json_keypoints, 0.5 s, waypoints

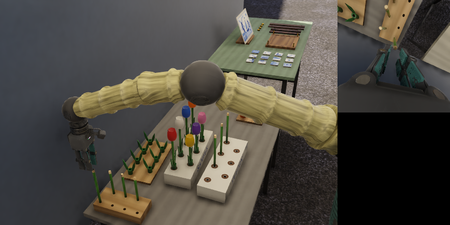R 936 -397 238, 0 0 -100, 31 95 0, 25. Base. Camera 619 574 1043, 1 -85 -53, -100 3 -5
{"arm": {"points": [936.4, -397.5, 357.7, 929.2, -418.4, 237.7, 943.0, -376.1, 237.7]}, "base": [0.0, 0.0, 0.000]}

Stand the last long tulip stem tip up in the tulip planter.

{"arm": {"points": [936.9, -398.3, 289.6, 929.7, -419.2, 169.6, 943.5, -376.9, 169.6]}}
